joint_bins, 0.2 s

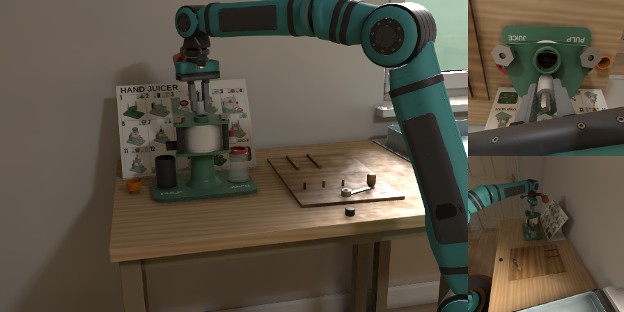R joints -35 16 76 0 88 26, 677 438 240, 0 0 -100, -17 99 0, 24. Camera -672 712 505, 92 -25 -29, -27 -96 -3

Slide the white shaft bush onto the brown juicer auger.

128 128 128 128 128 128 80
